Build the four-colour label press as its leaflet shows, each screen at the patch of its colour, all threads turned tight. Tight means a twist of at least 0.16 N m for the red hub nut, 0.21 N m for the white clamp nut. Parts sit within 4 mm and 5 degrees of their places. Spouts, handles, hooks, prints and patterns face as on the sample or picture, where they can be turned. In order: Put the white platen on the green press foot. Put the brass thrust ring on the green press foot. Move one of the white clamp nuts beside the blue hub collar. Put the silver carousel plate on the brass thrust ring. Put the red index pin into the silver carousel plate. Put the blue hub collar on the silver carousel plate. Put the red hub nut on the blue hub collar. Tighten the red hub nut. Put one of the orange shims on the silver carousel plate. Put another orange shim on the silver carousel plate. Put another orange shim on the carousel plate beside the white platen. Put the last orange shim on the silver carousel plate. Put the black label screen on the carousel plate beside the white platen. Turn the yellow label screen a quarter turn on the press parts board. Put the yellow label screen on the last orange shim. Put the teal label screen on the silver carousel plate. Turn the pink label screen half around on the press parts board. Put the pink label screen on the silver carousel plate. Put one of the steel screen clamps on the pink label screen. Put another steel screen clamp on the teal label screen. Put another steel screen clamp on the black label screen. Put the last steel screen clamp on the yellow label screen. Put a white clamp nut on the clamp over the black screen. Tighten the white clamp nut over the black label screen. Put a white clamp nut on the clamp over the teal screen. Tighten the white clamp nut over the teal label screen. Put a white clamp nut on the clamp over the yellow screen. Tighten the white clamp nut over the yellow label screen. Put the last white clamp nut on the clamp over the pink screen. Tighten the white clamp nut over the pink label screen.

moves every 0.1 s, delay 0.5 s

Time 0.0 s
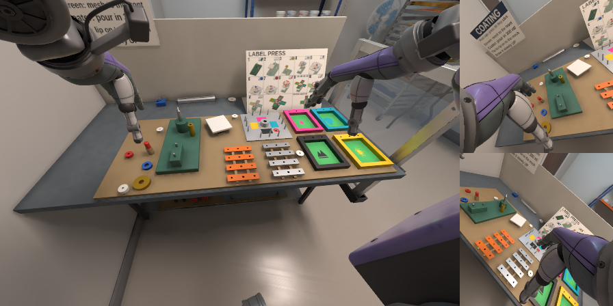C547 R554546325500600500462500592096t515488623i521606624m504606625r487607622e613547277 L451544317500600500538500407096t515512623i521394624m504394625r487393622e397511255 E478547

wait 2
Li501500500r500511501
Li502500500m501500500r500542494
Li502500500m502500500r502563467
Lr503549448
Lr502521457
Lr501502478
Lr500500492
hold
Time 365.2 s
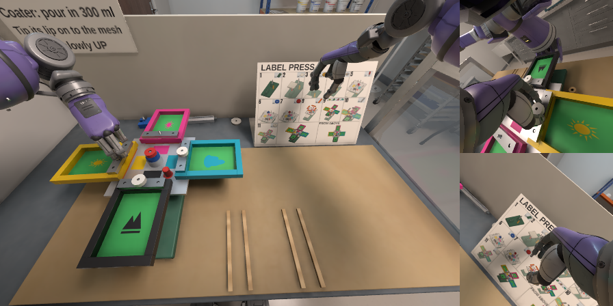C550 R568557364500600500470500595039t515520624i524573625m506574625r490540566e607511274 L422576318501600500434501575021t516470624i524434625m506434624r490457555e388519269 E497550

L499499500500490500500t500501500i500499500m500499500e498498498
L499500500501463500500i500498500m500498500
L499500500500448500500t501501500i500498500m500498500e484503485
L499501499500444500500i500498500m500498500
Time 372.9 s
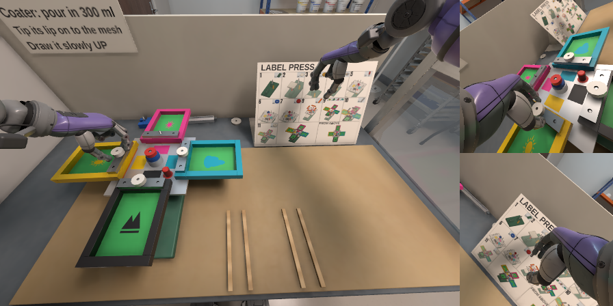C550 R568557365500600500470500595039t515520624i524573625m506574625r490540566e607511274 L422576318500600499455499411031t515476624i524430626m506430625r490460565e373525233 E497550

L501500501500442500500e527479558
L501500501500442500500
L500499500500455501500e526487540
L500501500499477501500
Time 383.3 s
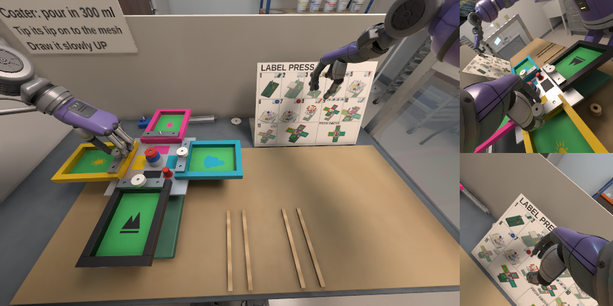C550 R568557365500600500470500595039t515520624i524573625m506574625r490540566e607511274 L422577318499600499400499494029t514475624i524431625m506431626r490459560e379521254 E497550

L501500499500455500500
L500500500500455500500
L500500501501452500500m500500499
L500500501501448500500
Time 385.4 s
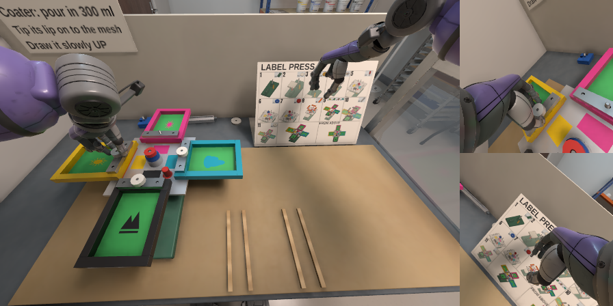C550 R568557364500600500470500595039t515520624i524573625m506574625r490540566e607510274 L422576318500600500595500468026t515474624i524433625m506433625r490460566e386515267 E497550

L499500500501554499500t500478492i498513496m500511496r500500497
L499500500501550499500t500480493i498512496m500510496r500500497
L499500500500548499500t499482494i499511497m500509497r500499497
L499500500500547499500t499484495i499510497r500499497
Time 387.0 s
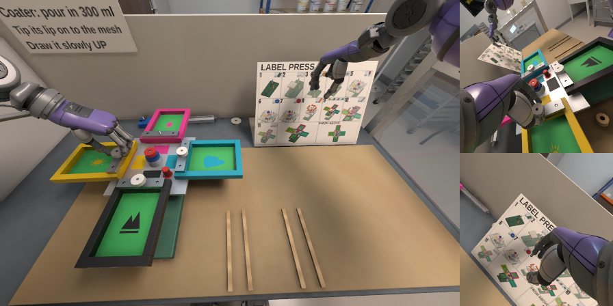C550 R568557364500600500470500595039t515520624i524573625m506574625r490540566e607511274 L422576318500600500400500493022t516471624i524434626m506434625r490457556e377521251 E497550

L500499500500556500500t499490497i499506498
L500499500500554501500t499492498i499504499m500504498e517491516
L500500500500536501500t500497500i500501500m500502500
L500499500500513500500t501500500i500499500m500499500
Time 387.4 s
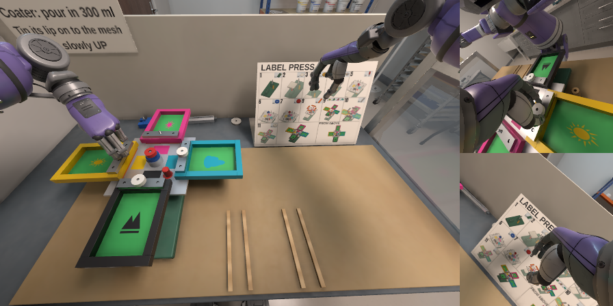C550 R568557364500600500470500595039t515520624i524573625m506574625r490540566e608511274 L422576319501600500428500570022t515471624i524434626m506434625r490457556e388519269 E498550

L500500500500482500500t500501500i500499500m500499500e497500498
L500500500500458500500t500501500i500498500m500498500
L499500500500446500500t500502500i500497500m500498500e483504485
L499500500500442500500m500498500
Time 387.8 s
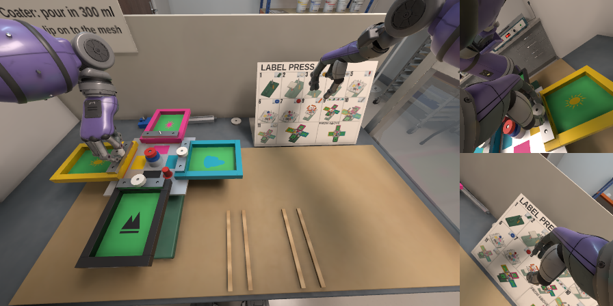C550 R568557365500600500470500595039t515520624i524573625m506574625r490540566e607511274 L422576319500600500500500600023t515472624i524434625m506434625r490457556e397517279 E497550

L499500500500442500500r500501502e474502470
L500500499500444499500r500501505
L499500499500442499500r500502506
Re500500499 L500500499500444500500r500502506e474504454
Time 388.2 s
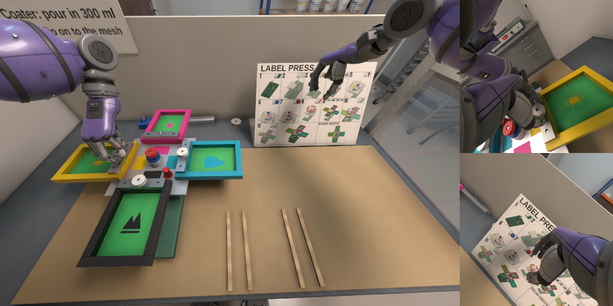C550 R568558365500600500470500595039t515520624i524573625m506574625r490540566e607512274 L422577319500600500485500599027t515474625i524432626m506432626r490457556e396517278 E498550

L500499499500444500500r500501505
L500499499501444499500
L500499499501446499500r500500502
L501500499501448500500
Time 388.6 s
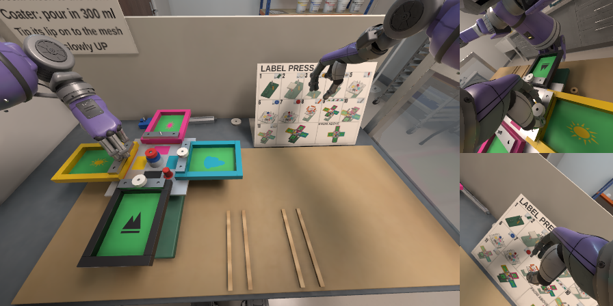C550 R568558365500600500470500595039t515520624i524573625m506574625r490540566e607512274 L422577319499600500417500556031t515476625i524430626m506430626r490458558e386519267 E497550

L501500500501451500500
L501500500501453500500
L501500499500454500500
L501500500500454500500
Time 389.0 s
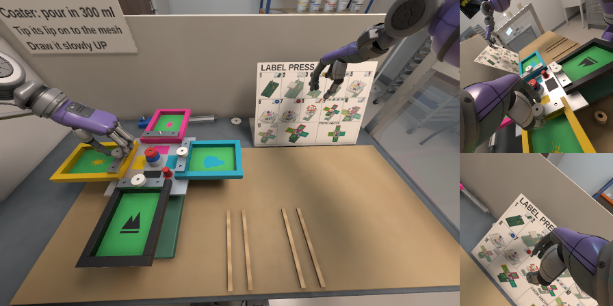C550 R568557365500600500470500595039t515520624i524573625m506574625r490540566e607511274 L421576318499600499402499478031t515476625i524430626m506430626r490460565e376521247 E497550

L501500501500454500500
L500499501501453500500
L500499501501448500500e508487531
L500500501500446500500
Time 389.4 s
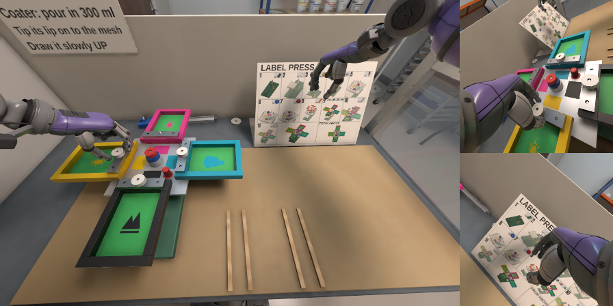C550 R568557365500600500470500595039t515520624i524573625m506574625r490540566e607511274 L422576318499600499441499419031t515476625i524430626m506430626r490460566e373524234 E497550

L500500501500444500500e520478553
L500501501500442501500
L500499501500442501500e531480555
L501499500499456501500
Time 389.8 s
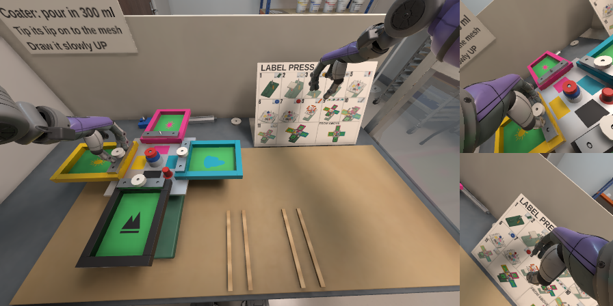C550 R568557365500600500470500595039t515520624i524573625m506574625r490540566e607511274 L422576318500600499504499400031t515476625i524430626m506430626r490460566e373524237 E497550

L500500500499477501500
hold
hold
hold
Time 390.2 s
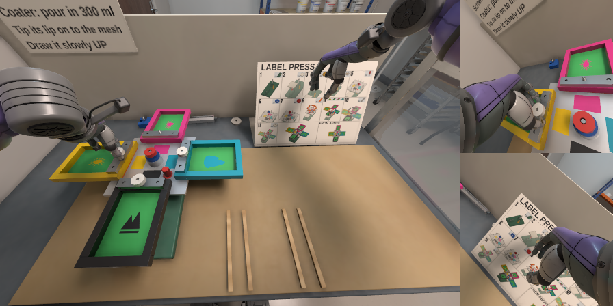C550 R568557364500600500470500595039t515520624i524573625m506574625r490540566e607511274 L422576318501600500575500433031t515476625i524430626m506430626r490460566e380516256 E498550

Lt500495500i500506500m500506500
L500500500500504500500t501491498i499505499m500505498
L499500500500522500500t500497500i500502500m500502500
L499500500500543500500t500495499i500503499m500503499
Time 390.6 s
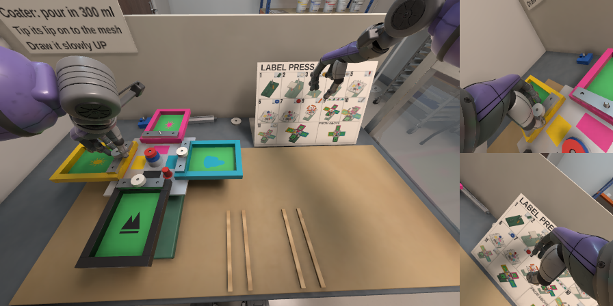C550 R568557364500600500470500595039t515520624i524573625m506574625r490540566e607511274 L422576318500600500595500468031t515476625i524430626m506430626r490460566e387513267 E497550

L499499499500554500500t500486496i499508498m500508498r500500498e473512450
L499500498500557500500t500476492i498512497m500511496r500500497
L499500499500556499500r500500497
L499500500500556499500t499481494i499510497m500509496r500500497
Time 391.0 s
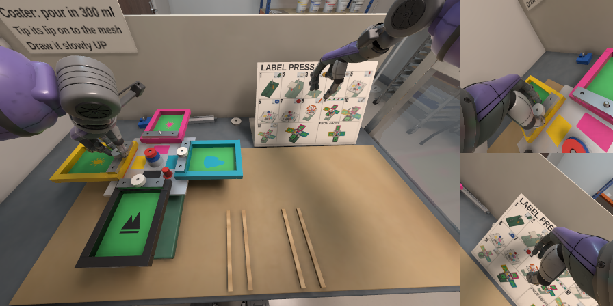C550 R568557364500600500470500595039t515520624i524573625m506574625r490540566e607511274 L422576318500600500594500466025t515473625i524433626m506433626r490460566e387513266 E497550

L499500500501552499500t499483495i499509497m500508497r500500497
L499500499500548499500t498485495r500500497
L499500499500547499500t498486496i499507498m500507498r500499497
L499500500500545499500t498487496r500499497
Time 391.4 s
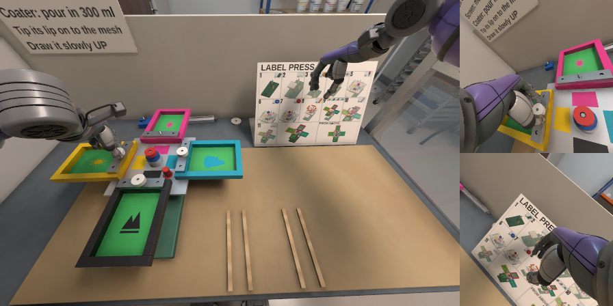C550 R568557364500600500470500595039t515520624i524573625m506574625r490540566e607511274 L422576318500600499551499414022t517471624i524434625m506435625r490460564e377518249 E498550

L499499501501545499500
L499499501500547499500r500499498
L499499501500549499500t499488497i498507499m500507498
L499500501500552500500t498488497r500499499e510491538
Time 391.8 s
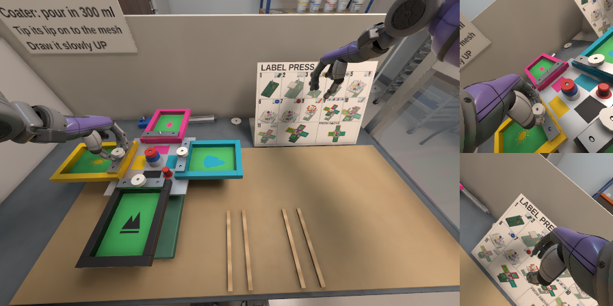C550 R568557364500600500470500595039t515520624i524573625m506574625r490540566e607511274 L422576318500600499477499403022t516471624i524434625m506434625r490460560e373524234 E498550

L500500501500554500500r500499499
L500500501500556500500t498490497i499507498m500506497e519492550
Re501504499 L500500501499558499500t498492497i499506498
L500499501499558500500t498493498i499505498m500505498e527495549
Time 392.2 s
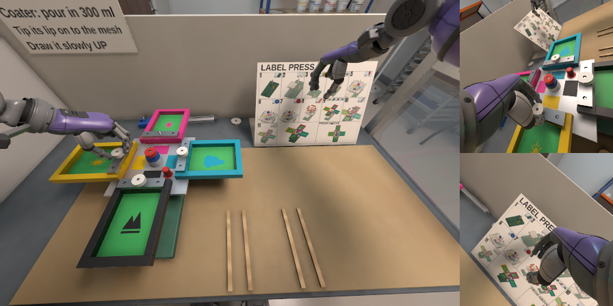C550 R568557364500600500470500595039t515520624i524573625m506574625r490540566e607511274 L422576318500600500423499436022t516471624i525434625m507434626r490459557e373524237 E497550

L500499501499558500500t499492498e529493545
L500499501500556500500t500487496i499507498m499508497
L501499501500557501500t501482495i499509498m499510497e527493532
L501499500500556501500
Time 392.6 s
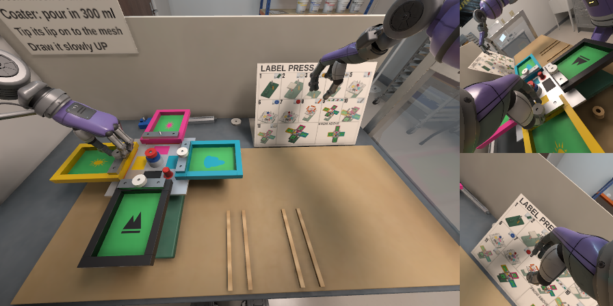C550 R568558365500600500470500595039t515520624i524573625m506574625r490540566e607511274 L422577318500600501400500508022t515471624i524434626m507434626r490457556e379521254 E497550

L501499500500557501500e520492518
L500499500499543500500t500492498i499504499m500504498
L500499500499521500500t500500499i500499500m500499500
L500499500500491500500t500501500i500499500
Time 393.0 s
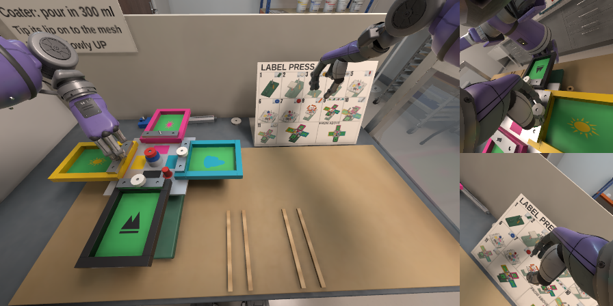C550 R568557364500600500470500595039t515520624i524573625m506574625r490540566e607511274 L422576318501600500439500580023t515472624i524434625m506434625r490457555e390519272 E498550

L500500500500464500500t500501500i500498500m500498500e491502492
L499500499500448500500t500501500i500498500m500498500
L499500500500443500500t500501500
L500500500500443500500e475504472
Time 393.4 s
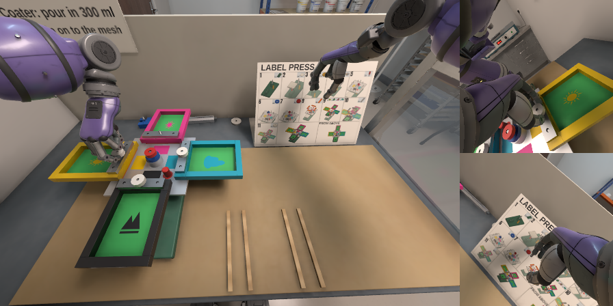C550 R568557364500600500470500595039t515520624i524573625m506574625r490540566e607511274 L422576319500600500509500600022t515472624i524435625m506434625r490457555e397516280 E498550

L500500499500443500500t500501500i500499500m500499500r500501503
L500499499500443500500t500501500e471502459
L499500499500443499500r500501505
L500500499501443499500t500501500m501500500r500501505
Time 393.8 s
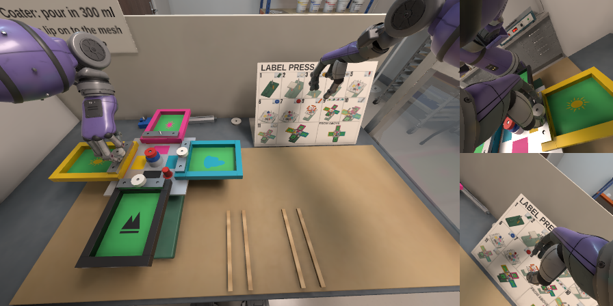C550 R568557365500600500470500595039t515520624i524573625m506574625r490540566e607511274 L422576319500600500471500596027t515474624i524432625m506432626r490457555e394517277 E497550

L500500499501443500500r500501505
L500499500501445500500r500501504
L501500500501447500500r500501503
L501500499501451499500
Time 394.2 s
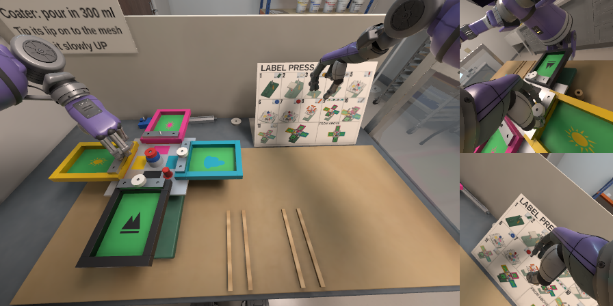C550 R568558365500600500470500595039t515520624i524573625m506574625r490540566e607511274 L422577319499600499410499544029t515475624i524431626m506430626r490458558e384519264 E497550

L501500499501453499500
L501499500500454500500
L501499500500455500500
L501500500500454500500
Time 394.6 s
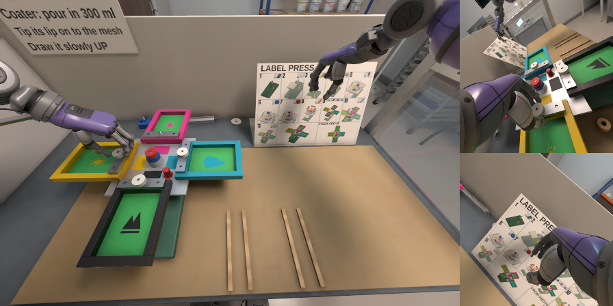C550 R568558365500600500470500595039t515520624i524573625m506574625r490540566e607511274 L421577318499600499407499464030t515476624i524431626m506430626r490459564e375523244 E498550

L500500501500453500500
Re499500500 L500500501501450500500e506489529
L500500501501446500500
L500499501500444501500
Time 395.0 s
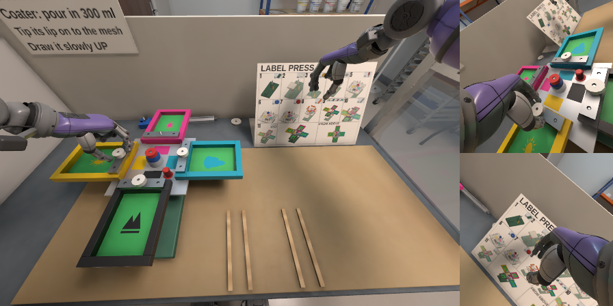C550 R568558365500600500470500595039t515520624i524573625m506574625r490540566e607511274 L422577318500600499451499413030t515476624i524430626m507430626r490460565e373525233 E497550

L501499501499444501500e524479557
L500500501499442501500
L500499501500449501500r500500501e528487546
L500500500500470501500
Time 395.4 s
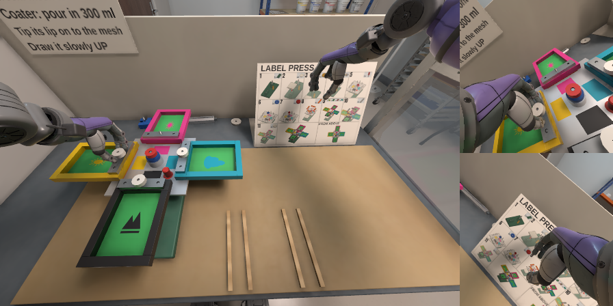C550 R568557365500600500470500595039t515520624i524573625m506574625r490540566e607511274 L422577318500600499517499401030t515476624i524431626m507430626r490460565e374523239 E497550

hold
L500501499499498500500
hold
hold
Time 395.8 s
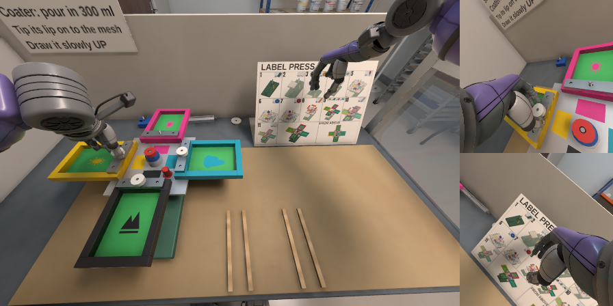C550 R568557364500600500470500595039t515520624i524573625m506574625r490540566e607510274 L422575318501600500583499444030t515476624i524431626m507430626r490460565e382515260 E498550

Lt500497501i500505500m500505500
L499500500500505500500t500496501i500506500m500506500
L499500500500523500500t500495500i500506500m500506500
L500501500500543500500t501493498i499503499m500503498
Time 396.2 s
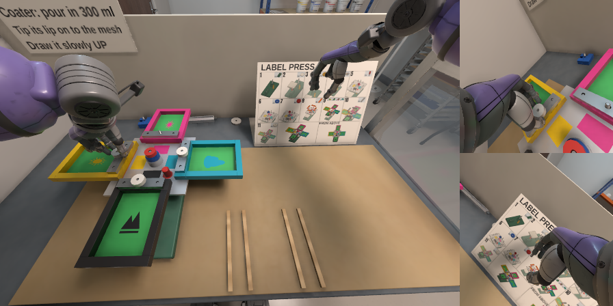C550 R568557364500600500470500595039t515520624i524573625m506574625r490540566e607510274 L422576318500600500595500468030t515476624i524431626m507430626r490460566e387514267 E498550

L500501499500554499500t502480494i498509497m499508496r500500498e474511450
L500501499500556499500t503470489i498514495m499513494r500500497
L500500499500556500500t502468487i498517494m499515494r500500497
L500500500500556500500t502468487r500500497
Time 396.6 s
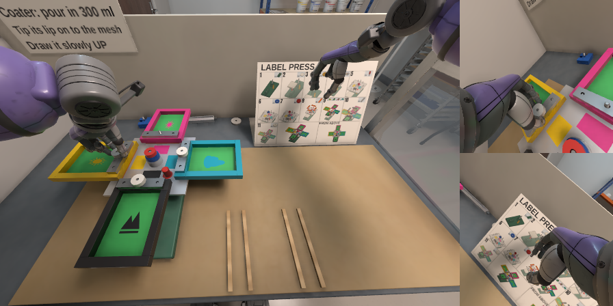C550 R568557364500600500470500595039t515520624i524573625m506574625r490540566e607510274 L422576318500600500594500466026t515474625i524434626m507433626r490460566e386514266 E497550

L500500500500551499500t501469487i497517494m500515493r500500497
L499500500500548499500r500500497
L499500500500547499500t501471488m501514494r500500497
L500500500500546499500t500472489i497515495r500499497e500498501
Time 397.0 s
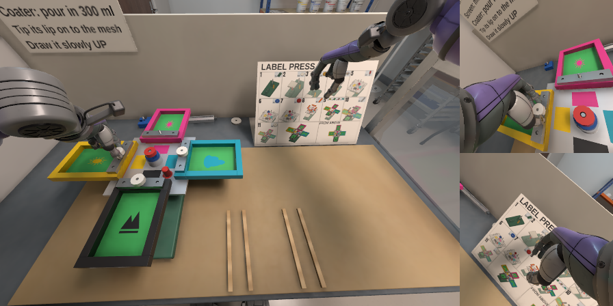C550 R568557364500600500470500595039t515520624i524573625m506574625r490540566e607510274 L422576318500600499550499414022t516472624i524434625m506435625r490460565e377518248 E498550

L500500500501545499500t500473490m500513495r500499497
L500500500501547500500t500474490i497514495
L500500500500549500500t500475491m500512496r500499498e507491529
Re501504500 L500500500500552500500t499476491m500512495
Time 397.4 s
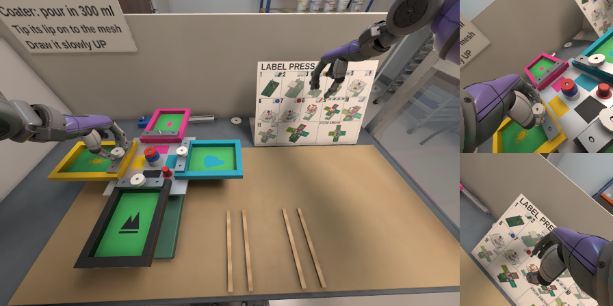C550 R568556364500600500470500595039t515520624i524573625m506574625r490540566e607510274 L422576318500600499478499403020t516471624i525435625m505435625r490460561e373524234 E497550

L500500501500554500500i497514496r500498499e516490544
L500500501500557500500t499477492
L500499501500558500500t499476491e525493550
L501500501500557500500
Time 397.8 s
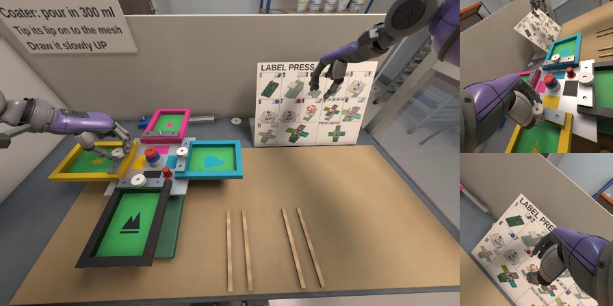C550 R568557365500600500470500595039t515520624i524573625m506574625r490540566e607510274 L422576318500600500422500437021t516471624i525435625m506435625r490459557e373524237 E498550

L501500500500558500500e528495543
L501499500500557500500
L501499500501557501500t496475491i498516495e526495530
L501500499501558501500
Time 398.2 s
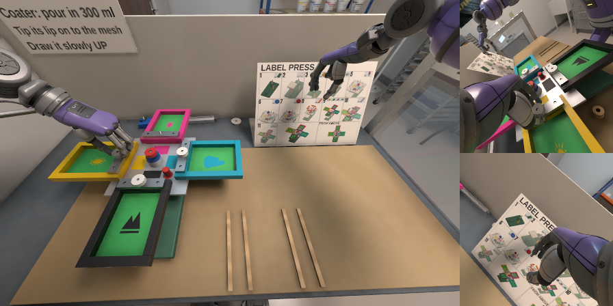C550 R568557365500600500470500595039t515520624i524573625m506574625r490540566e608512274 L422577319500600500400500510021t516471624i524434626m506435625r490457556e379520255 E498550

L500499499500558501500e518493517
L500499499499543500500t494475491m501509497
L499499499500521500500t492475491i499515495
hold
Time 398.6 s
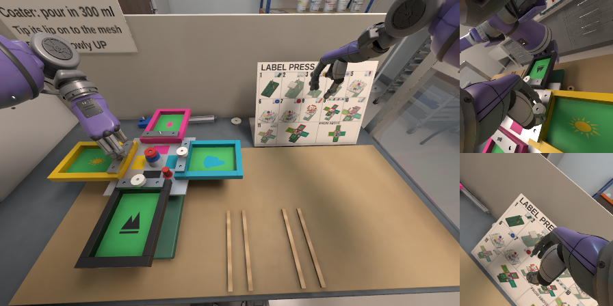C550 R568557364500600500470500595039t515520624i524573625m506574625r490540566e608511274 L422576319501600500439501579021t518471624i523434626m505436625r490457556e390518272 E498550

Lt490476491m501506497
Lt492478492i498513496
Lt495489497i499506498m500503499
Lt508501501i499500500m499500500
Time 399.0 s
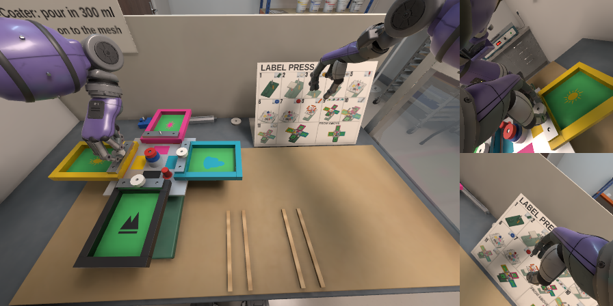C550 R568557364500600500470500595039t515520624i524573625m506574625r490540566e607512274 L423577319500600500510500599020t520471624i523434626m505438625r490457556e398517280 E498550

Lt507502500i500499500m500499500
Lt506502500i500499500m500498500
L498501500500487500500t503501500i500498500m500497500
L499501501500467500500t502502500i500497500m500497500e493502495
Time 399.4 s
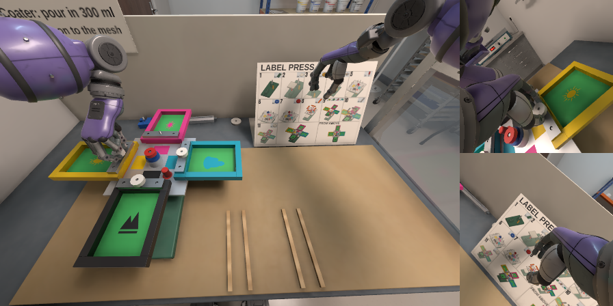C550 R568557365500600500470500595039t515520624i524573625m506574625r490540566e607512274 L423576319501600500515500599020t512471624i524434626m506438625r490457556e398517280 E498550

L499501501500454500500t501503500i500497500m500496500
L499500500500450500500t497499500i500502500m501500500r500501503
L500500499500461500500t495494500i500507500m501505500r500503511
L500499500500482500500m501505500r500503510e493499493
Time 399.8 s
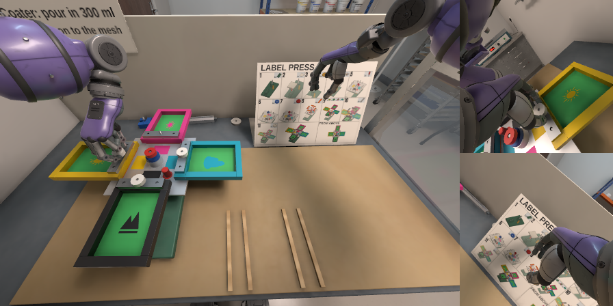C550 R568557365500600500470500595039t515520624i524573625m506574625r490540566e607512274 L423576319500600500516500599025t518475625i524432626m505436625r490457556e398517280 E497550

Lt498498500m500501500r500501506
Lt501486496i499506498m499506497r500499500
L500500500500510499500t502474491i498512496m499513494r500500497
L500500500500524499500t503468487i498515494m499515493r500500497
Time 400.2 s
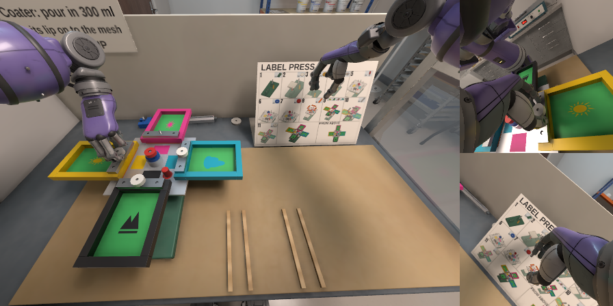C550 R568557364500600500470500595039t515520624i524573625m506574625r490540566e608511274 L422576319500600500459500591030t519477625i524430626m506433625r490457556e393518276 E497550

L501500500500533500500i498516494r500500497e513495514
L501500500500536500500t500468487i497518494m500516494r500500497
L500499500500537500500t496468487i497519493m501515494r500500497
L501499500500536500500r500500497e509496507
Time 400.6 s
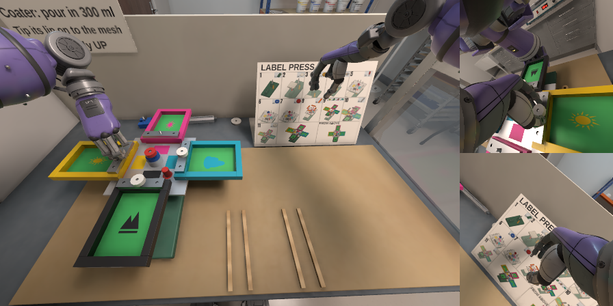C550 R568557364500600500470500595039t515520624i524573625m506574625r490540566e608511274 L422576319500600499445500584023t516473625i524435626m506435626r490460566e391518274 E497550

L500499500500527500500t490471488i498518494m500513494r500499497e506493504
L499499500500513501500t489473489i498517494m500511494r500499497
Lt487475491i498516495m500509496
Lt486477491m501508496r500499499
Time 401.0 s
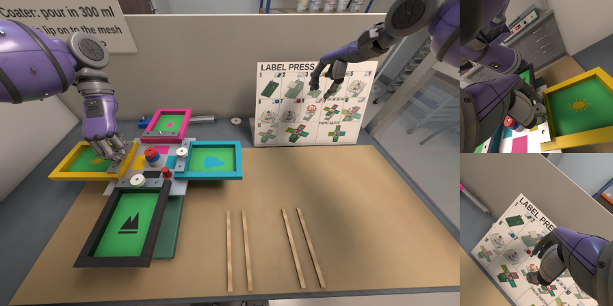C550 R568557364500600500470500595039t515520624i524573625m506574625r490540566e607511274 L422576319500600500483501599019t523470624i524435625m505437625r490459561e396517278 E497550

Lt488479493i498514496m501507497r500499499
Lt495490497i499507498m501503498
Lt501500500i500501500m500500499r500501500
Lt501500500i500499500m500499500r500501501
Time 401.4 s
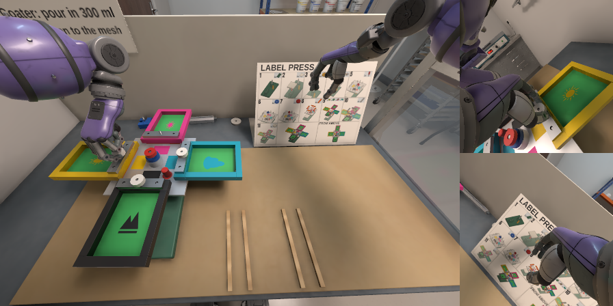C550 R568557365500600500470500595039t515520624i524573625m506574625r490540566e607512274 L423577319500600499520501598018t526470624i524435626m505439625r490459558e398516281 E497550

Lt500501500i500499500m500498500
L499500500501487500500t500501500i500498500m500498500
Re500501500 L499500500501465500500t500503500i500497500m500497500e492502493
L499501500500450500500t495504500m501494500r500501504
L499500500500446500500t489500500i500502499m502497500r500501508e482504484
L499499500500459500500t490495500i500508499m501504500r500501508
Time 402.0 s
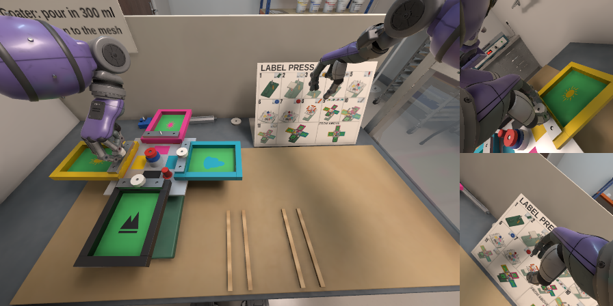C550 R568557365500600500470500595039t515520624i524573625m506574625r490540566e607512274 L423576319500600499521501598022t526472624i524433626m505438625r490459557e399516281 E497550

L500500500500481500500i500507500m501504501
Lt498500500i499505500m500501500
L501500500500501499500t500491498i499502499m500503499
L500500500500510499500t502477493i498508497m499508496r500500498
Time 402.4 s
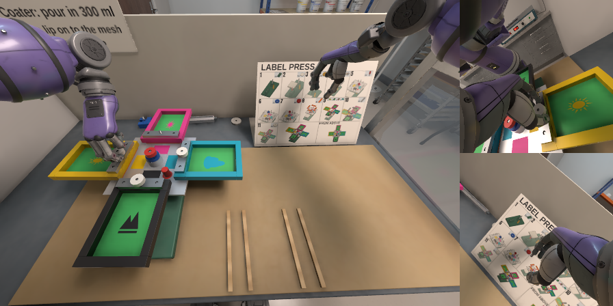C550 R568557364500600500470500595039t515520624i524573625m506574625r490540566e608511274 L423576319500600500469500595030t523476624i524430626m505433625r490459559e396516278 E498550

L500501501500523500500t503466487i498514495m499514494r500500497
L501500500500533500500t503466486i498516494m500514493r500500497e513497514
L501500500500537500500i498517494m500514494r500500497
L501500500500537500500t497467487i497518494r500500497e512495509
